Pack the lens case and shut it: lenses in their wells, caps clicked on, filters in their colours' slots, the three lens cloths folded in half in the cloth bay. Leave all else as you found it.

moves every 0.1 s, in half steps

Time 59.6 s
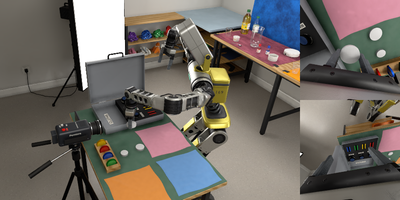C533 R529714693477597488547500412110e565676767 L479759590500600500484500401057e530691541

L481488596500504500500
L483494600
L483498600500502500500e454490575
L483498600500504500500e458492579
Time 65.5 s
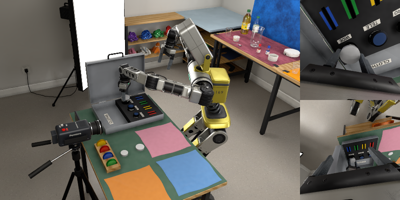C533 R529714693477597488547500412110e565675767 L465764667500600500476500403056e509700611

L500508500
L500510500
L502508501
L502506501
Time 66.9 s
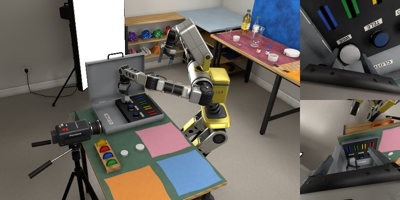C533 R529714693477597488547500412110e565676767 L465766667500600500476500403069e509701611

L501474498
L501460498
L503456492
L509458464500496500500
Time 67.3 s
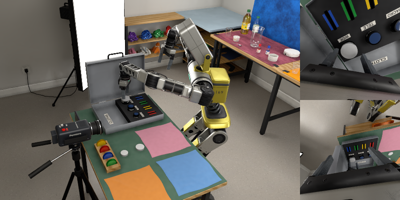C533 R529714693477597487547500412110e565676767 L466757666500600500476500403069e509697610

L515466436500492500500
L520482417500490500500e499464404
L523500410500490500500e505472401
L525508406500488500500e509480402
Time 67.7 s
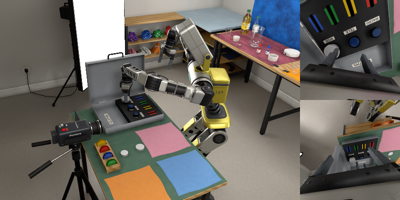C533 R529714693477597487547499412110e565676767 L470755647499600500484500401069e509690590

L525508406500488500500e515486406
L525506406500488500500e520490410
L525506406500490497497e526494412
L524506405500490497500e531496416
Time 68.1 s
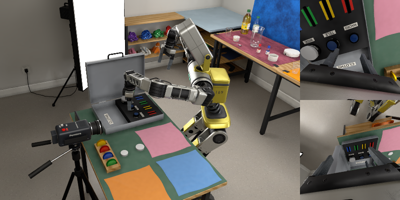C533 R529714693477597487547499412110e565676767 L476756627500600500492500400066e514687570

L524508405498488499500e536498419
L524506408500488500500
L525508406500490500500
L524508405498490499500
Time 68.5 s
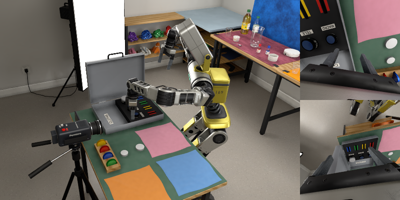C533 R529714693477597487547499412110e565676767 L481758606499600500501500400066e523688551

L524506405498488499500
L523506407498488499500e556510435
L524506408500488500500e560512440
L524508408500490500500e563518442
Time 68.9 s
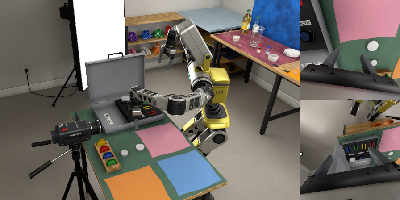C533 R529714693477597487547499412110e565676767 L486759586499600500510500400066e535691537

L525508406498490499497e564522448
L524512405498488499500e566526452
L523520412500490500500e559530462
L516544435500492500500e539532474
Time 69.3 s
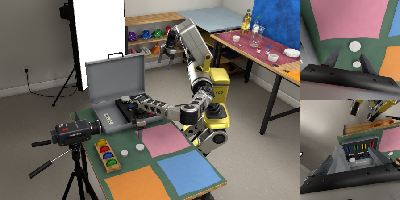C533 R529714693477597487547500412110e565676767 L491763566500600501517501402063e549697526

L509566462e519538484
L503566482498498499500
L502554494
L500540500
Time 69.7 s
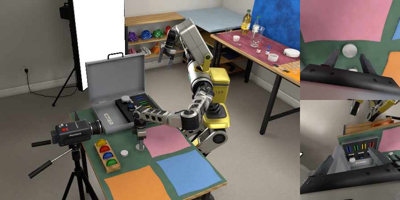C533 R529714693477597488547500412110e565675767 L492776563500600500519500402063e551703525

L499534502
L499528502
L500522500
L500512500
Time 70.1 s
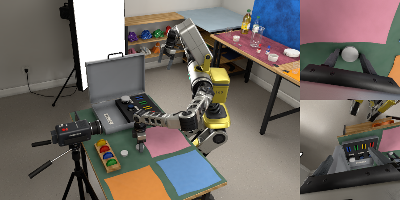C533 R529714693477597488547500412110e565676767 L492782563500600500519500402063e549704525

L500506500
hold
hold
hold
L500500500500500500460
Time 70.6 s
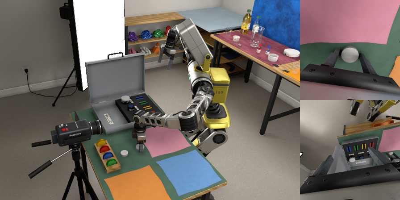C533 R529714693477597488547500412110e565676767 L492782563500600500519500402063e549704525

L500500500500500500460
L500500500500500500460
L500500500500500500490
L500500500500500500490
L500500500500500500490
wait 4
L500486500
L500468500
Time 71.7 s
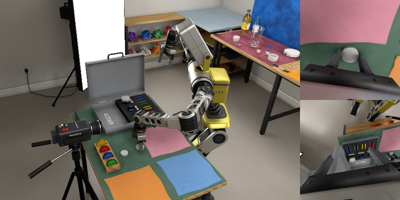C533 R529714693477597488547500412110e565676767 L492781563500600500519500402049e549704525

L500450500
L500436503
L498422513
L494420528500502500500e491470508
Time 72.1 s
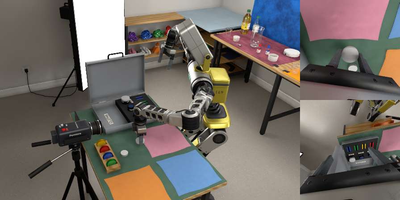C533 R529714693477597488547500412110e565676767 L492767564500600500519500402049e551701524

L488446559500506500500
L483474585500508500500
L479492597500508500500
L478496599500510500500
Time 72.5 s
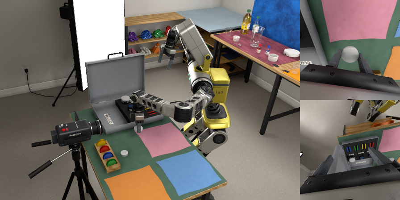C533 R529714693477597488547500412110e565676767 L489759580500600500514500401049e541695531

L479498597501510498500e435474556
L481498598502508501500
L480498600502508501500
L480498600500510500500
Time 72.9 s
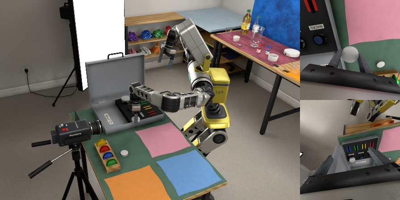C533 R529714693477597488547500412110e565676767 L484759602500600500507500400049e527691545

L478496599500510500500
L479498597502508501500
L479496597502508501500e459494582
L479496597502510501500e463494585
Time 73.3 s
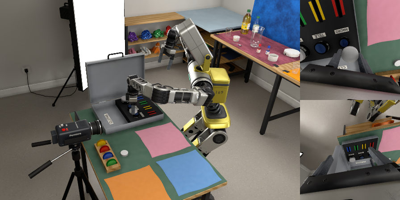C533 R529714693477597488547500412110e565676767 L480758623500600500500500400049e516690563

L480496593502510501500
L483500582500508500500
L489506562
L492510544502504501500
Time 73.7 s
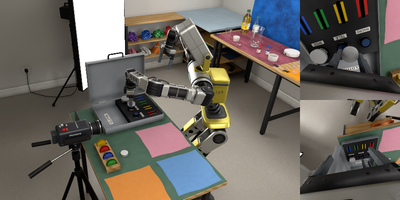C533 R529714693477597488547500412110e565676767 L476758641500600500495500400049e510691579

L495516526
L497520518
L497520510
L500518507
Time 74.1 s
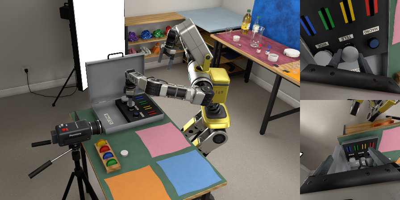C533 R529714693477597488547500412110e565676767 L475762646500600500493500400049e509693583

L500512503
L499506502
hold
hold
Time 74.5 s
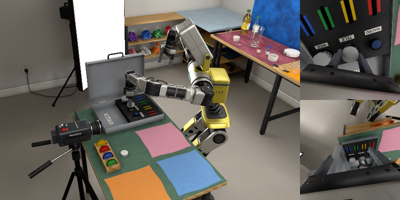C533 R529714693477597488547500412110e565676767 L475764646500600500493500400049e508694584

hold
L500502500
L500506500498500499500
L500510500
L500510500
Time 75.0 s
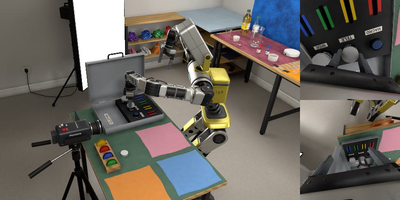C533 R529714693477597488547500412110e565676767 L475766646500600500493500400049e508695584

L500510500
L500512500
L500516500
L500520500
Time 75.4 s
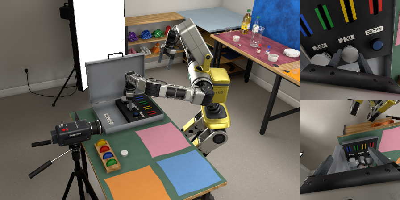C533 R529714693477597488547500412110e565676767 L475767646500600499493499400049e508695585

L500520500
L500520500
L500524500
L500524500
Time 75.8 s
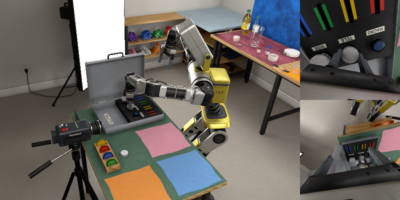C533 R529714693477597488547500412110e565676767 L475768646500600500493500400049e508696584

hold
hold
L500518500
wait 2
L500512500
L500506500
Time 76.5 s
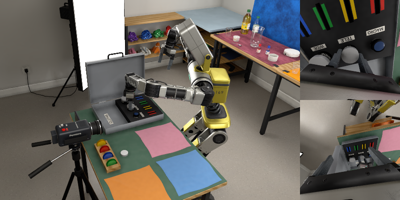C533 R529714693477597488547500412110e565676767 L475768646500600500493500400049e508697584

L500500500
L500494500
L502490501
L500486500
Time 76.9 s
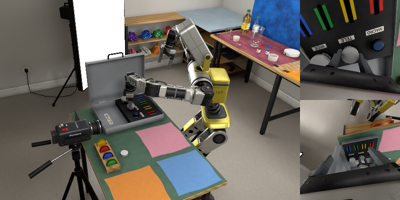C533 R529714693477597488547500412110e565676767 L475767646500600500493500400049e508696584

L500490500
hold
hold
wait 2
L500504500
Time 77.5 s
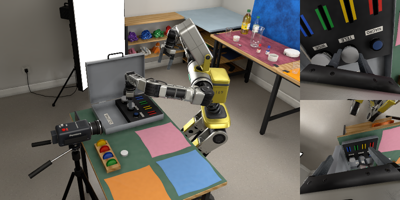C533 R529714693477597488547500412110e565676767 L475766646500600500493500400049e508696584

L500508500
L500510500
L499508502
hold
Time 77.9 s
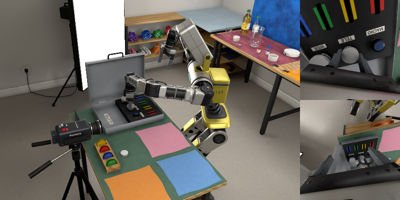C533 R529714693477597488547500412110e565676767 L475768647500600500493500400049e508697584

L500502500
L501500498
hold
L500500500
L500500500500500500513
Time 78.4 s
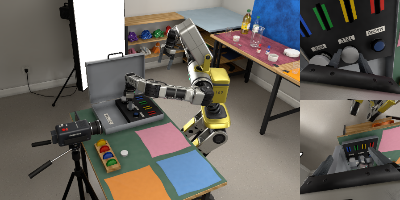C533 R529714693477597488547500412110e565676767 L475768646500600500493500400049e508697584

hold
hold
hold
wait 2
L500488500
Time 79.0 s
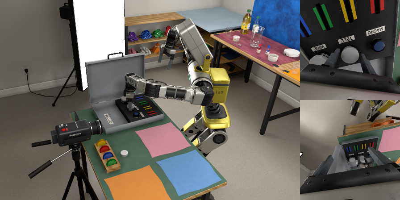C533 R529714693477597488547500412110e565676767 L475768646500600500493500400062e508697584

L500474500e503480502
L500460497
L499454492
L498456466500498500500
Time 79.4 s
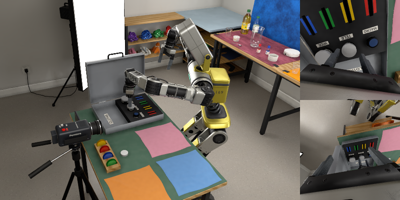C533 R529714693477597488547500412110e565676767 L475759645500600500493500400062e509692583

L497464438500494500500
L497482418500492500500
L496498409500494500500
L495506404498494499500
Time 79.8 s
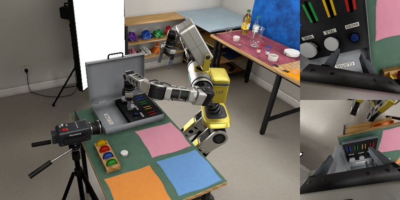C533 R529714693477597487547499412110e565676767 L474756627500600500498500400062e513690569

L495508404498492499497e530500430
L495506404500492500500e532502434
L495506404500492500500e534508435
L496506402500492500500e536508439
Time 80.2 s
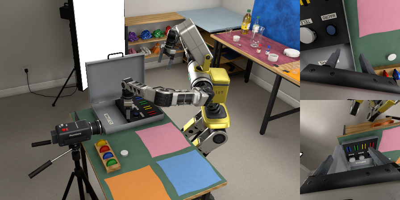C533 R529714693477597487547500412110e565676767 L473757605500600500504500400059e520691554

L495506404500492500500
L495506404500492500500
L495506404498492499500
L495506404498492499500
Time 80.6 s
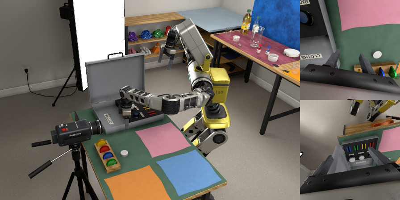C533 R529714693477597487547500412110e565676767 L472759584500600500510500401059e528694542

L495506404498494499497
L495506404500494500500e535508466
L497508405500492500500e530506473
L495510406500492500500
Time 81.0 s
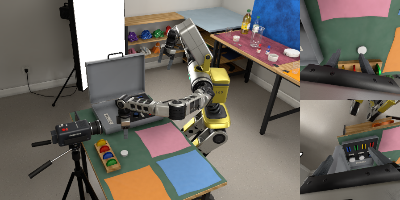C533 R529714693477597487547500412110e565676767 L471760563500600500516500401056e536696535

L495518411500492500500
L496544432
L498566459497498500500
L499566482497498500500
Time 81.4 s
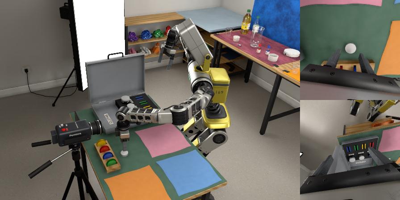C533 R529714693477597488547500412110e565676767 L471771550501600500519500402056e539701532

L501554496
L499542502
L499532502
L499526502
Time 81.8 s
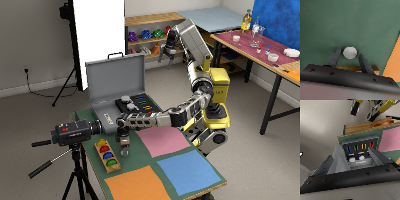C533 R529714693477597488547500412110e565676767 L470779550500600500519500402056e537704532

L500522500
L500514500
hold
L500500500
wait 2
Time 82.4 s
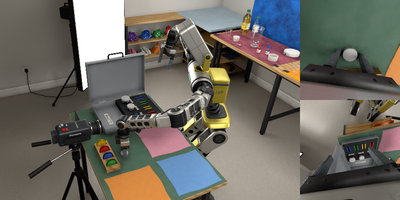C533 R529714693477597488547500412110e565676767 L470782550500600500519500402056e537705532

L500500500500500500460
L500500500500500500460
L500500500500500500460
L502500501500500500490
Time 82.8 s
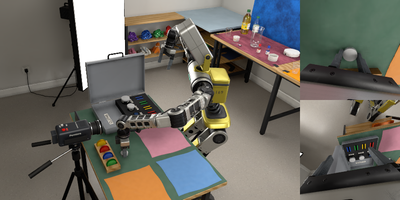C533 R529714693477597488547500412110e565676767 L470782550500600500519500402041e537705532

L502500501500500500490
L500500500500500500490
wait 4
L500486500
L500470500
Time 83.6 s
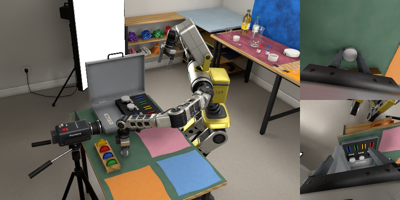C533 R529714693477597488547500412110e565676767 L471781550500600500519500402041e537705532

L500448500e507476498
L502434504
L504426521
L508430543500502500500
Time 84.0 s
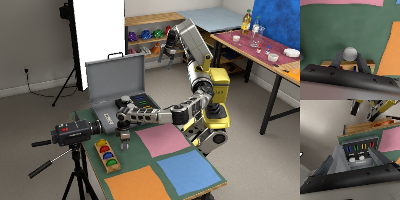C533 R529714693477597488547500412110e565676767 L471768552500600500519500402041e539700532

L512454571
L517482590501504498500
L520496600e477484520
L519498602500504500500
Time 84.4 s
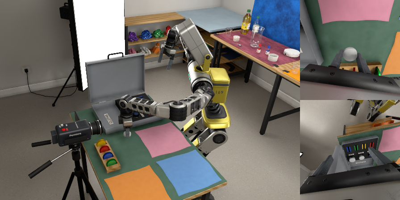C533 R529714693477597488547500412110e565676767 L474761570500600500517500401041e536696534

L519496602500504500500
L519498602
L520498600503504500500
L520496600e464484545
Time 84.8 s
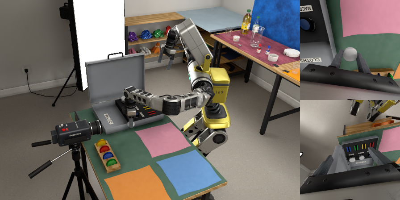C533 R529714693477597488547500412110e565675767 L478761592500600500514500401041e528694542

L520496600502504501500e463482550
L518498599500504500500e461486556
L516498595e462486561
L515500586500502500500
